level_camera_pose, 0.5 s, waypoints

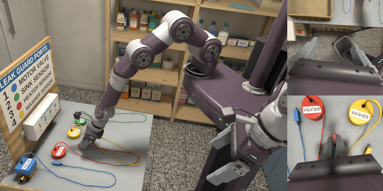R -193 804 714, -43 90 0, 1 0 100, 12. L 212 421 351, -40 90 18, 28 -6 96, 94. Base. Camera 832, 6 58 81, 100 -10 0
R452701429457590500501500600012 L553605338460590518528494596094 B500500500

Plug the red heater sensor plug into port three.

R446680434458591501501500600000 B500500501
